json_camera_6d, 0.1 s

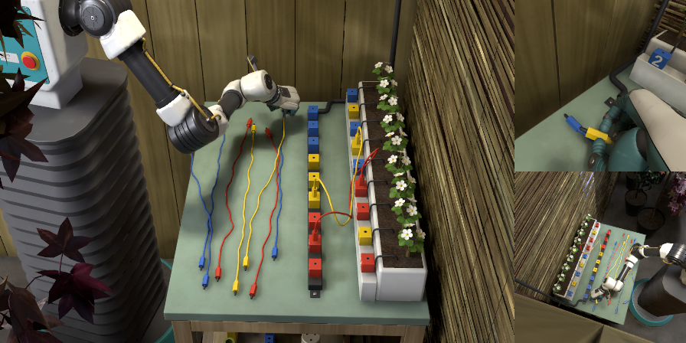R 72 -191 2064, -12 43 90, 94 -25 24, 0, tips 18 37 106, 18 61 107, 7 43 68, -10 41 61, -21 40 55. Base. Camera 1242, -4 -76 -65
{"arm": {"position": [0.072, -0.191, 2.064], "rotation": [-0.323, -0.871, 0.371, 0.939, -0.246, 0.239], "gripper": 0.000, "thumb": [0.018, 0.037, 0.106], "index": [0.018, 0.061, 0.107], "middle": [0.007, 0.043, 0.068], "ring": [-0.010, 0.041, 0.061], "little": [-0.021, 0.040, 0.055]}, "base": [0.000, 0.000, 0.000]}

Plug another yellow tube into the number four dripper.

{"arm": {"position": [0.072, -0.191, 2.064], "rotation": [-0.323, -0.871, 0.370, 0.939, -0.246, 0.239], "gripper": 0.000, "thumb": [0.019, 0.047, 0.100], "index": [0.020, 0.052, 0.103], "middle": [0.007, 0.044, 0.067], "ring": [-0.011, 0.041, 0.060], "little": [-0.021, 0.040, 0.054]}, "base": [0.000, 0.000, 0.000]}
